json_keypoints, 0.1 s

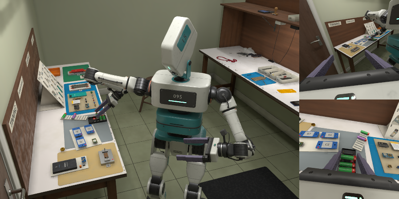R -18 -595 58, 42 -66 -62, -85 -53 0, 64. L 446 85 234, -6 -97 -22, -100 7 -3, 128. Base. Camera 1460 212 1035, -85 -24 -47, -27 96 -1
{"right": {"points": [-67.7, -515.8, 132.6, 17.9, -573.0, 58.0, -53.3, -617.5, 57.7]}, "left": {"points": [453.5, 201.3, 260.8, 372.4, 89.6, 232.0, 520.0, 79.4, 236.4]}, "base": [0.0, 0.0, 0.000]}

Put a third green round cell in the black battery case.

{"right": {"points": [-67.4, -515.4, 129.2, 13.5, -575.3, 54.3, -48.3, -614.1, 54.1]}, "left": {"points": [453.7, 201.5, 260.7, 372.7, 89.8, 231.9, 520.3, 79.6, 236.3]}}
